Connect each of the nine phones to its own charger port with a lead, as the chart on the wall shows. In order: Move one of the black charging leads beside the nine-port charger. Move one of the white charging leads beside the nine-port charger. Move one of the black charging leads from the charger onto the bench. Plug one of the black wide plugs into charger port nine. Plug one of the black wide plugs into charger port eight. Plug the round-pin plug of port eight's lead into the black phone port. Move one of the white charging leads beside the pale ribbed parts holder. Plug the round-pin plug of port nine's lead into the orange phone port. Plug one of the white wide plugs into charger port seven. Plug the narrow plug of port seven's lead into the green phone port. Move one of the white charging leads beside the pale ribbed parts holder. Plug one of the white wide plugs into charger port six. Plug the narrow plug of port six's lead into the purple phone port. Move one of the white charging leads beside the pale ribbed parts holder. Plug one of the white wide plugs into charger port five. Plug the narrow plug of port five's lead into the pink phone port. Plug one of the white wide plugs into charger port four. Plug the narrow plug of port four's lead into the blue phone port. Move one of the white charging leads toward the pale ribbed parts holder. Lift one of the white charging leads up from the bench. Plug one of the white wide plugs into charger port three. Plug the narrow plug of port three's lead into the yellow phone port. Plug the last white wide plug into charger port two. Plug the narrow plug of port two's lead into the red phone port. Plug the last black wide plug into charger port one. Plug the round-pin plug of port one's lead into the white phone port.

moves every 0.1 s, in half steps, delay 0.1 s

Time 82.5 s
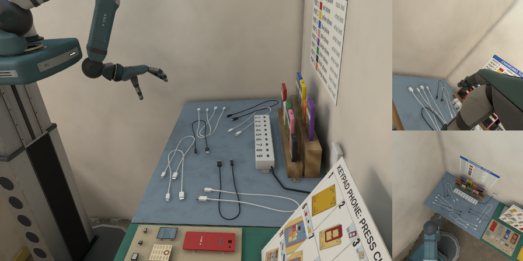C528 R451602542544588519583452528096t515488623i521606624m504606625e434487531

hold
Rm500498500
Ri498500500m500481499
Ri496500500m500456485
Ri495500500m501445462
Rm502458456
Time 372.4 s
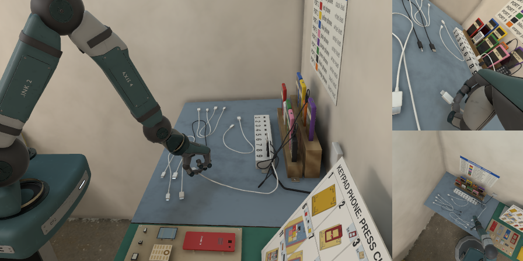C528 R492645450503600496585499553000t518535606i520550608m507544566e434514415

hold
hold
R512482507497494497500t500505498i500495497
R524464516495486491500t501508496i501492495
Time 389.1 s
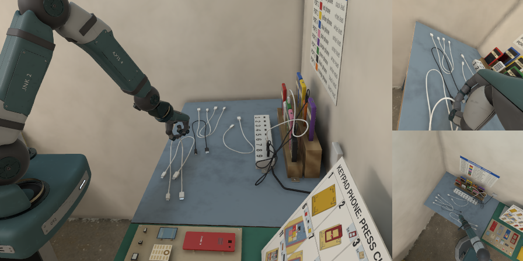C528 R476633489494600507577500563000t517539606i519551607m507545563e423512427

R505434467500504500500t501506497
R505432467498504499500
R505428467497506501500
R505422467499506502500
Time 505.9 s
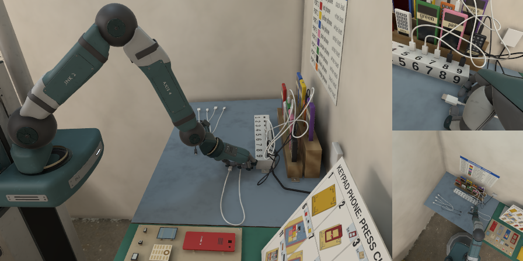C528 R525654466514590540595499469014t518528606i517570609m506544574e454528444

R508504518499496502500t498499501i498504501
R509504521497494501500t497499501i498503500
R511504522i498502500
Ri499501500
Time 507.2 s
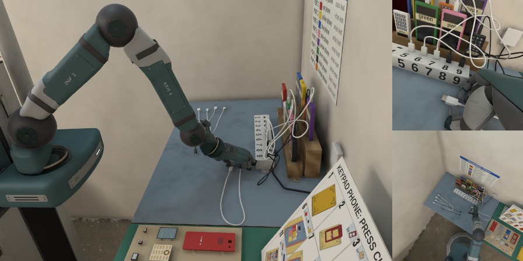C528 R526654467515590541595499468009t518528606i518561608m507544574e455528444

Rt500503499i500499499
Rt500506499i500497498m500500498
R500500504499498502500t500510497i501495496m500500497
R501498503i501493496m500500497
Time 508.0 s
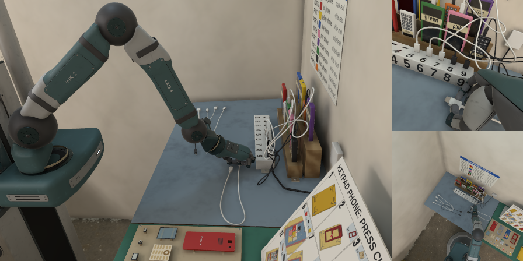C528 R526653469512591540596500471004t519532607i519557609m507544569e454528445

R501462503t500508495i501491494m500500497
R499458502
R499468502
Rm500500497
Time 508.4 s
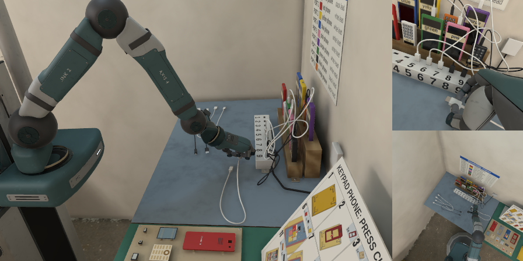C528 R526645469513591540596500471003t519533607i518558609m507544566e450523444

hold
hold
R503488503494494498500t500509495i503488493m500501499
R508476508490486494500t501515491i504483488m500501500
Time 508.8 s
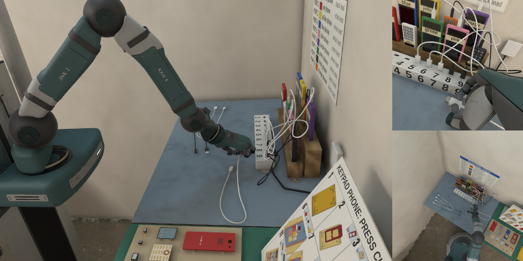C528 R526644469512591540596500471003t519533607i518558609m507544563e448522444

R513476516485480489500t501517490i503481487
R515484521481474488500t501519489i501480486
R518492525478472485500
R518492525478472485500m500500499
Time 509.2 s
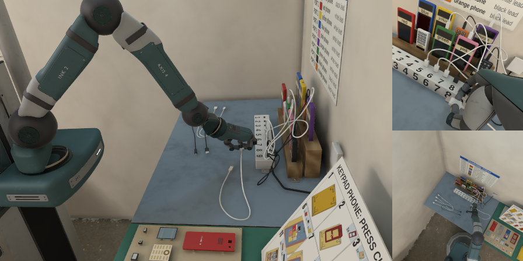C528 R529640472514594531599490487004t518533607i519558609m507545563e447520445

R516492524478472485500
R516492524478472485500
R515492526476472484500
R515492528476472484500
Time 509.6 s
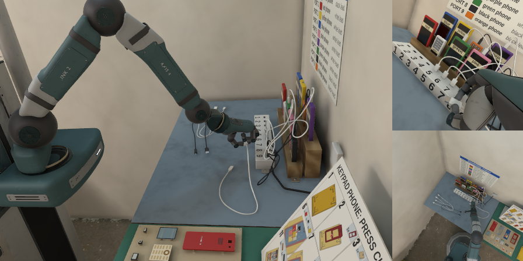C528 R532639476519596520598480507004t518533607i519558609m507545562e448522447

R515492528476474484500
R515492528479474483500
R515492528477474482500
R515490528477474482500
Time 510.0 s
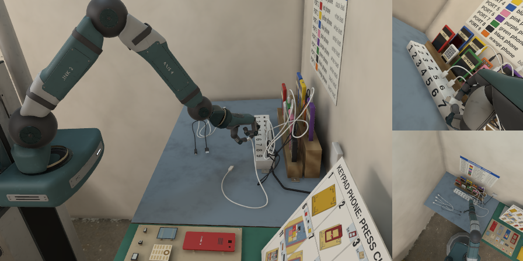C528 R536637482528596507590471532004t518533607i519558609m507545562e448523449

R513492527477474482500
R510494528477476482500
R512494529475476481500
R512492529475476481500
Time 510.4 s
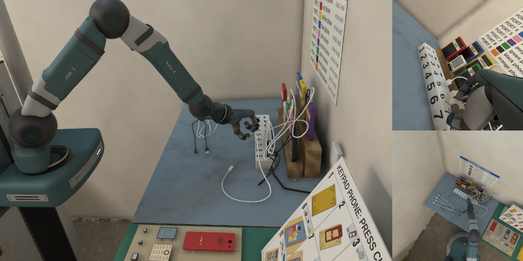C528 R539635487540591497579467552004t518533607i519558609m507545562e449524452

R509492530475476481500
R509492530475476481500
R509494530476478479500
R509494530476478479500
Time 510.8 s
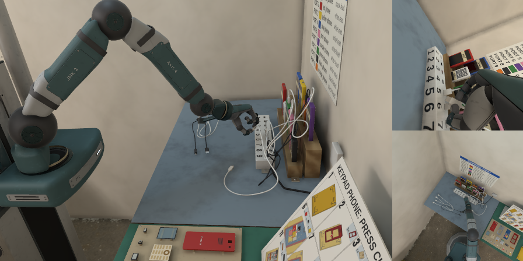C528 R542634492552585489566468568004t518533607i519558609m507545562e449526455

R508496529476478479500
R508494529474478479500
R508496529474480479500
R508496529474480479500
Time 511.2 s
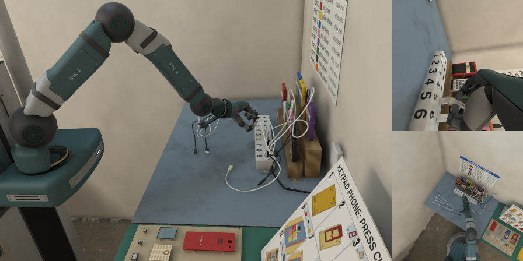C528 R545632498568572484547474584004t518533607i519558609m507545562e450528458

R508496529475480477500
R507496531475482477500
R505498530475482477500
R506498528475482477500
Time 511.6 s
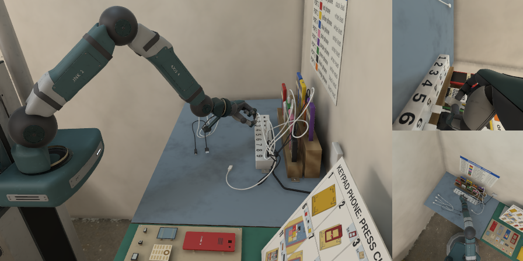C528 R547631504580557482532484593004t518533607i519558609m507545562e451531461

R506498528475484477500
R508500527475484477500
R519506523479488478500
R531516515483492482500
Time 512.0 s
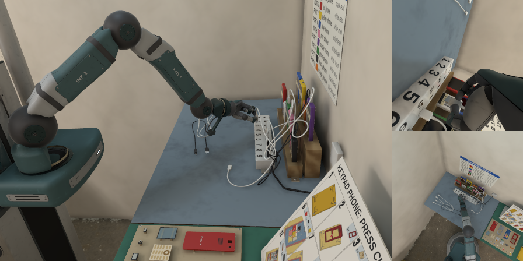C528 R549630510590539483519498598004t518533607i519558609m507545562e452534465

R534522506491496490500
R529524499497500497500
R519526497
R510526497500500500500
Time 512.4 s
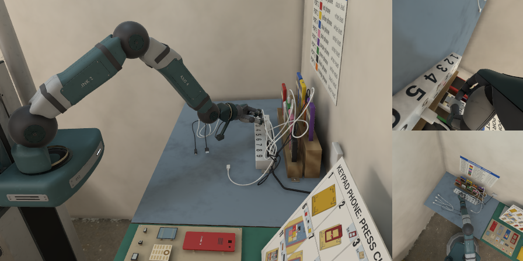C528 R555634511593533482518502598004t518533607i519558609m507545562e456541466

R504516500500500500500
hold
hold
R497502501493498495500
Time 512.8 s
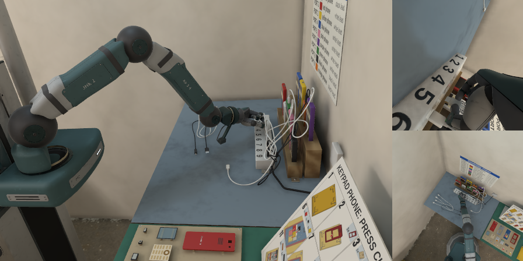C528 R556637510593533482518502598004t518533607i519558609m507545562e457545467

R497506501489496489500
R498510499
R500510500497498497500
R501510498
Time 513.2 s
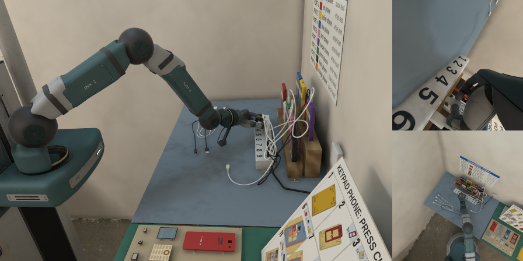C528 R556638511595527483516506598004t518533607i519558609m507545562e458546467

R501508498
R501506498500500500500
hold
hold
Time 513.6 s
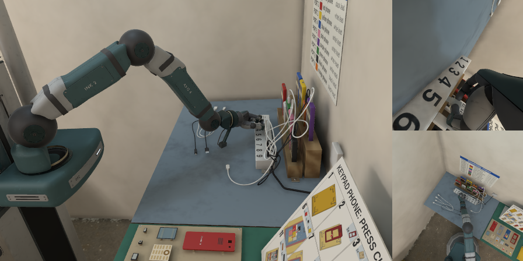C528 R556639511595527483516507598004t518533607i519558609m507545562e458547468

hold
R501506498
R501510498
R501512498
R501514498
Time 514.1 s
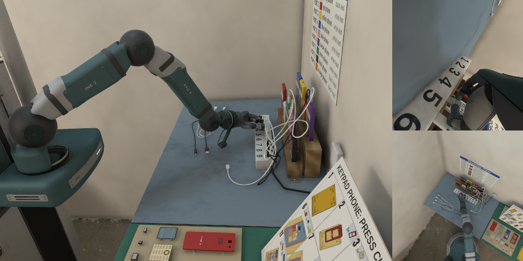C528 R556640511595527483516506598004t517533607i518558609m507545562e458548468

R502514496
R500514496
R500514496
hold
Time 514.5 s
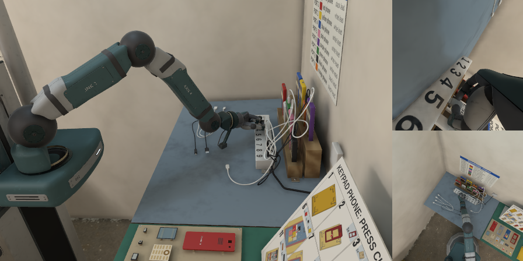C528 R556640511595526483516506598003t516533607i518558609m507545562e459548468

hold
R502512496
R506512496
R508512497
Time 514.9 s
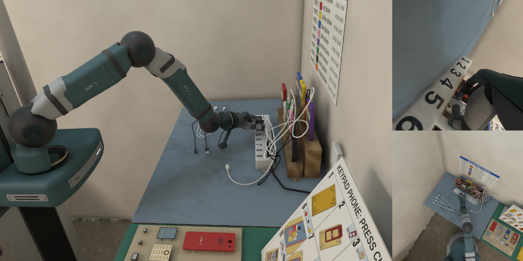C528 R556640511595526483516506598003t516533607i518558609m507545562e459548468

R508512497
R505512498495500502500
R504514500490498503500
R503514499495498496500
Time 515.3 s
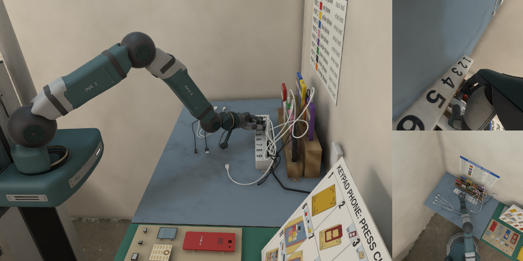C528 R557641510595527482516508598003t515533607i518558609m507545562e459549468

R500514496504500491500
R500514496511502494500
R502512494514504503500
R504510495507504514500
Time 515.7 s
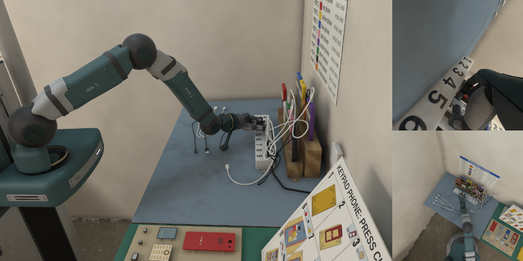C528 R557641511596523483516505599003t514533607i518558609m507545562e460550468

R506510496497502518500t506519489i504480486
R503512497492500508500
R501512498493498495500
R501514498
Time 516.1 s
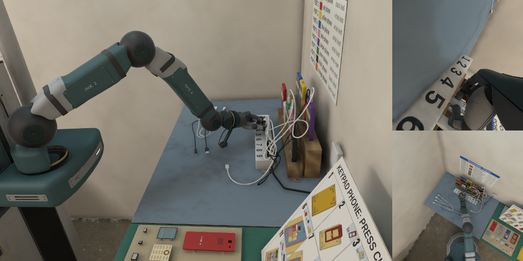C528 R557641510594530482517505598003t515533607i519558609m507545562e459548467

hold
hold
R501510498t503510495i502489494
R501506498t501500500i500499500
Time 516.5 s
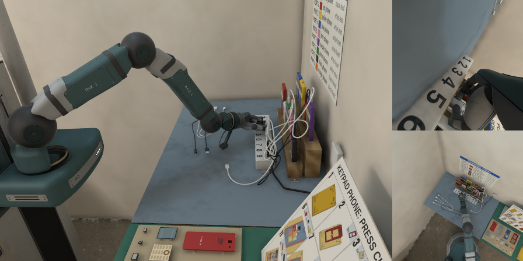C528 R557641510595527482517506598003t515533607i519558609m507545562e459549468

Rt500498500i500502500
Rt500495501i499504500
Rt500495500i500504499
R502502501
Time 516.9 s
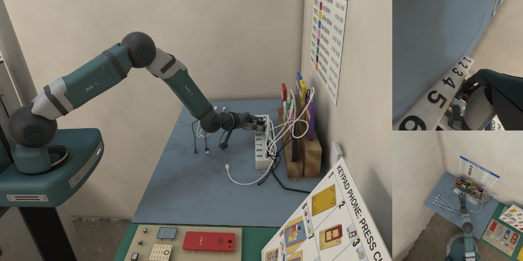C528 R557641510594528482517507598006t515532606i519560610m507545562e459549468

Rt500496501
R502498501t500496501
R502488501t500496502
R500478500t500496502
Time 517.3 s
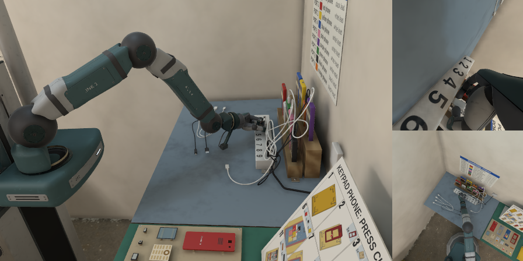C528 R557641510594527482517507598009t515530606i519563609m507545562e459549467

R500470500t500496502
R500472500
R499482502t500499500
Rt500504499i499502500m500499502
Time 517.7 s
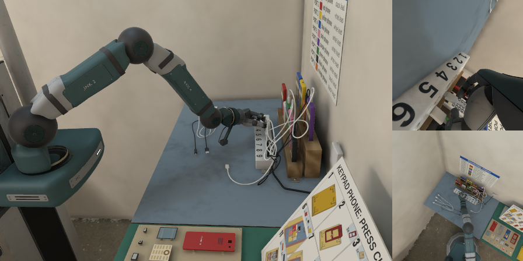C528 R557636509594527482517507598013t515526608i519563609m507545562e458545466

Rt501505499i499501500m500499506
Rm500499508
R498498499t502505499i500494499m499500510
hold
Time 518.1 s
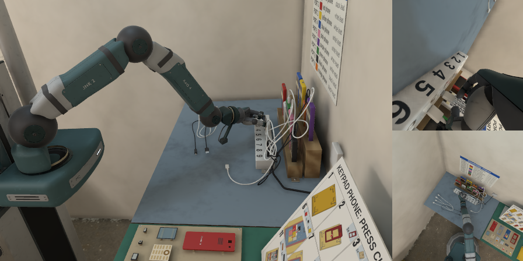C528 R557635510594528482517507598009t516530607i518564609m507544568e457544466

R496498500i501494500m500500504
Rt501502500i501495500m500500501
Rt500502500i500495500
Rt500502500i501494499
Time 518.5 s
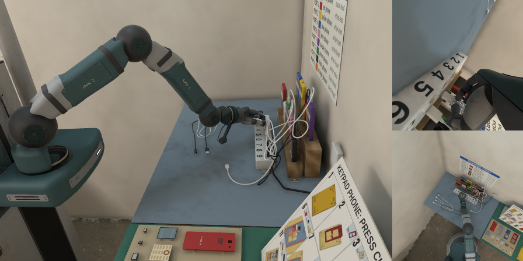C528 R557635510594527482517506598002t518534606i519557608m506543574e457544466

Rt500503500i501495499
Rt500503500
R503502499t500504500i499500500
R503504497t500499500i499500500
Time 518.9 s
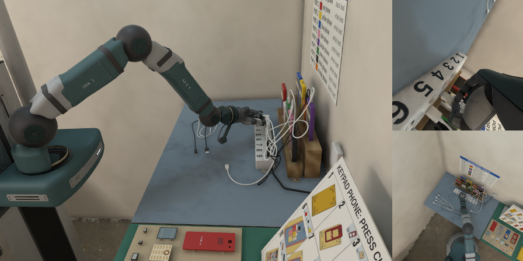C528 R557635510594527482517506598000t518536606i519552608m506543574e457544467

R503506497t501506496i501493496m500500499
R501510498t502512492i503486491m500500497
R501514498t502518488i504482487
R500520496m500500497
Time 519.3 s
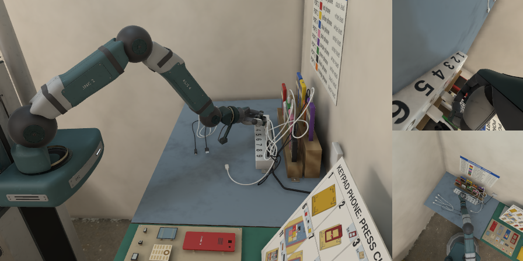C528 R557635510595527482517506598000t518537606i519552608m506543573e457545467

R500524494t503518488m500500497
R500528494m500500497
R499532493497500501500m500500497
R500526494t503518488i504481486m500500497
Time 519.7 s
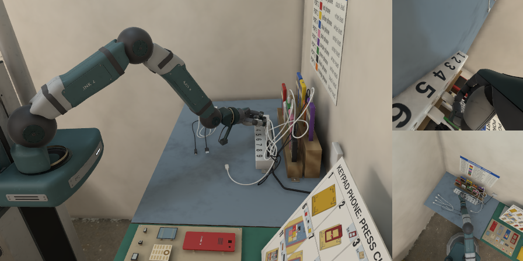C528 R557637510595527482517505598000t517538606i519553608m506544569e458546467

hold
Rm500500497
hold
R500522496m500500498
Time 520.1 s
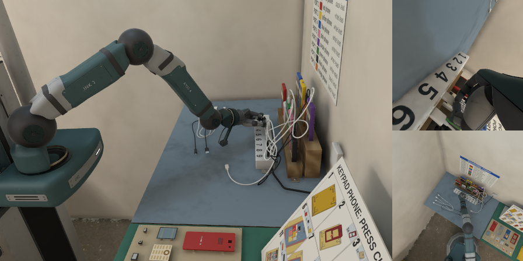C528 R557637510595526482517505598000t517538606i519553608m506544565e458547467

R499510497t503513492i503487491m500500501
R500496500t502503498i501498497m500498504
R500494500t501496500i499507499m500500506
Rt500495501i499509500m500500505
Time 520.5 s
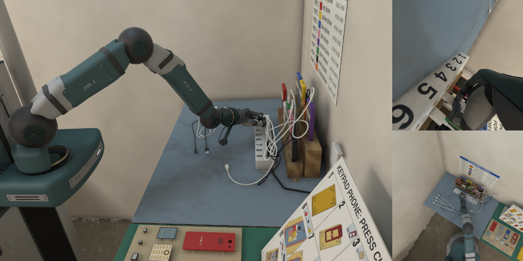C528 R557636510594527482517506598000t518538606i519553608m506542567e458546467

Rt499494501i498509501m500500504
R502500501500500500500t500497501i500503501m500500502
Rt500499500m500500502
Ri500499500m500500502
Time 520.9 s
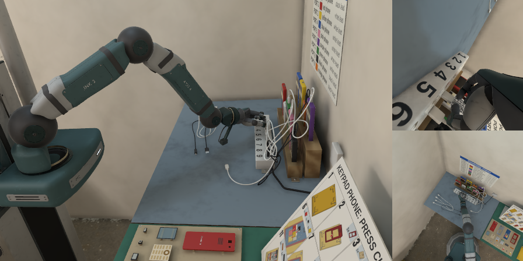C528 R557636510595527482517506598004t518533607i518562608m506543572e458545467

R498500499m500501502
hold
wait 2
R503502497t500505500i501495500
hold
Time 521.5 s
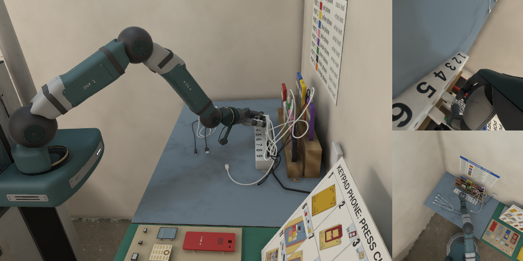C528 R557636510595527482517506598004t518533607i518561608m506543574e458545467

R503500497i501495500
Ri500495500
Ri500495500
Rt500496500i501495499
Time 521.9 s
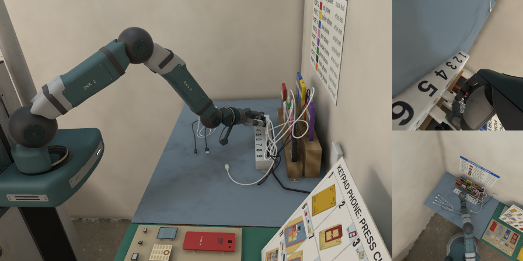C528 R558636509594527482517506598000t518537607i519555608m506544574e458545466

R500502500t501505497i502493496m500500499
R498504499t502513492i503487491m500500497
Rt502520488i503483487
R496506498m500500497
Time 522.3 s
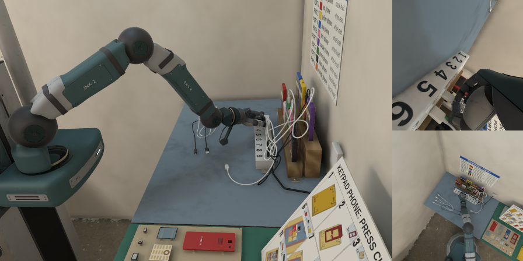C528 R558636510595527482517506598000t518538606i520552608m506544573e458546467

R496510498t502517490i503484489m500500497
R499516497i504483488m500500497
R499520497t503517489m500500497
R500524496499500502500m500500497
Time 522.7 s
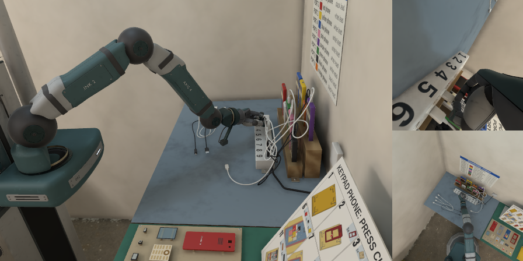C528 R557636510595527482517506598000t517539605i519552608m507544569e458546467

R498528495
R499532493m500500497
hold
hold
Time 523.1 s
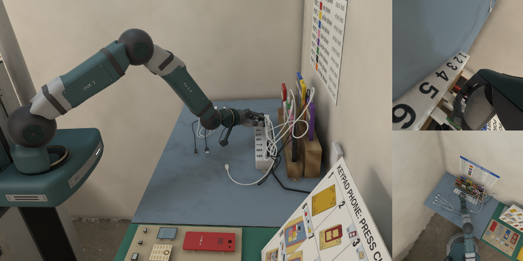C528 R558637509595526482517505598000t516539605i519552608m507544566e459547467

R499514497m500501499
R499498502t504512493i503488492m500500501
R499494502t502502498i500500497m500499505
R497494501t501495501i499508500m500499509
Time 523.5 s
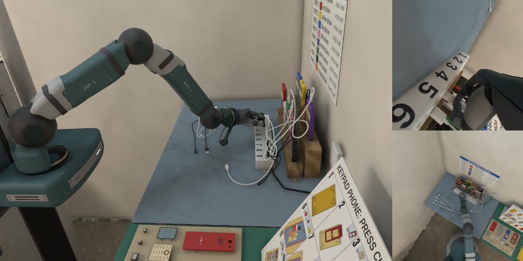C528 R558637510594528482517506598000t516539606i519552608m507544564e458546467

R484490502t501494501i499509500
R465486507500496500500t500493501i499509501
R446482510500494500500t500497501i499503501m499500502
R439482507501494503500
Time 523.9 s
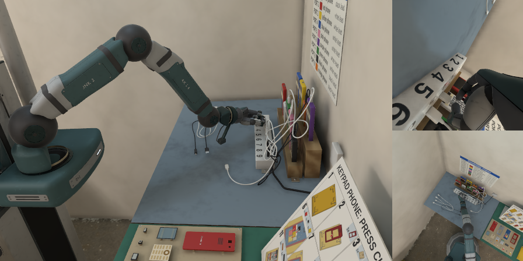C528 R554635510595527483516506599003t518534606i518560608m507543573e456543467

R440486488512502513500t500501500i500499500m500500501
R444494468522510526500
R454502449530520538500
R461510436536528545500
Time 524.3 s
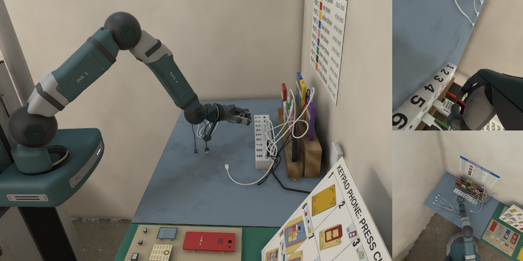C528 R542633509592537485517500599004t518533606i518561608m506543574e451534466

R466514430539534546500
R469514429539536546500
R469512429538538544500
R468512431536540543500
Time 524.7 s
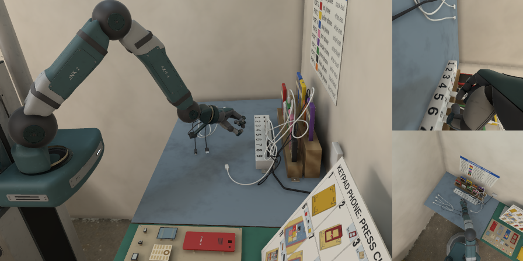C528 R533636495571568481540483590004t518533606i518561608m507543574e447526459

R468514431537544541500
R468514431536546539500
R470514431535546536500
R469512433533548535500
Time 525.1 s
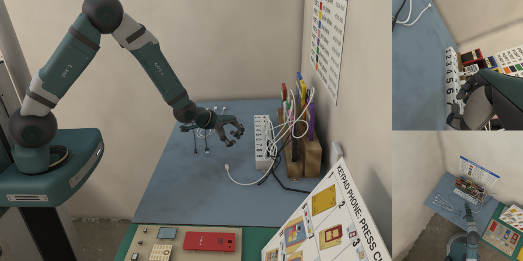C528 R525640482542589485570478568004t518533606i518561608m507543574e445521452

R469512433533550535500
R468512435532552533500
R468514435531552530500
R470512440528548527500
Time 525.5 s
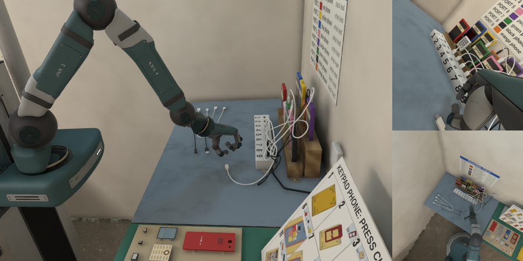C528 R517643469516599498593486534004t518533606i518561608m507543574e443517446

R476510449521542522500
R482508460517532518500
R490504477509518510500
hold
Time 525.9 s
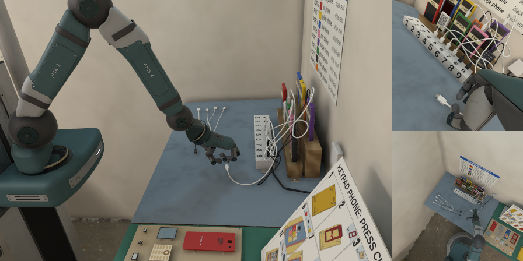C528 R511645460501599513600498503004t518533606i518561608m507543574e442516441

hold
R501500498500500500500
hold
R502502501t500494501i500505500
R508514508500498500500
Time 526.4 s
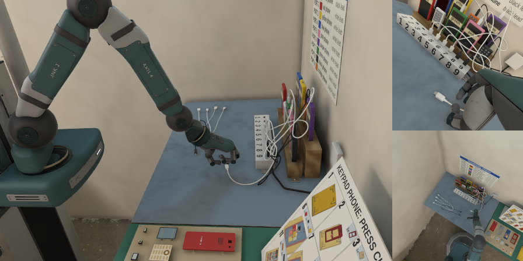C528 R511645459500599514600500500004t518533606i518561608m507543574e442515441

R514526514t500495500
R515530517500496500500
R510526513
R506522507
